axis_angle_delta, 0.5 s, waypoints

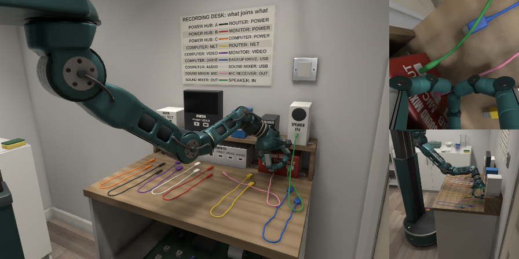R 710 -113 39, 23 -19 -96, -69 67 -30, 7, tips 0 -13 136, 8 5 133, -11 6 137. Base. Camera -96 -536 430, 66 70 -26, 72 -69 -2

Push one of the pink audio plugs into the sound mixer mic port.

position: 0.0 0.1 0.3; rotation: -0.88 0.47 -0.03 0.3; gripper: 2.1; thumb: 0.0 -0.3 0.0; index: 0.9 0.5 0.4; middle: -0.6 0.3 0.0
base: 0.0 0.0 0.0
